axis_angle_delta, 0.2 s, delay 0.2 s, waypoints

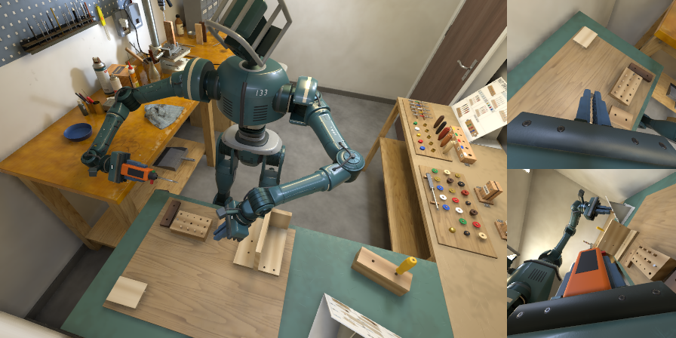R 419 -301 269, 1 100 -1, 64 -1 -77, 42. L 561 45 243, 25 -56 -79, -92 -40 -1, 6. Base. Camera 907 216 978, -66 -14 -74, -26 96 5

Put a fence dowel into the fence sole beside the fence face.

right position: 0.0 0.0 0.0; rotation: -0.25 -0.49 0.83 0.8; gripper: 3.2
left position: 3.7 9.3 3.0; rotation: -0.02 0.01 -1.00 6.6; gripper: 0.0
base: 0.0 0.0 0.0
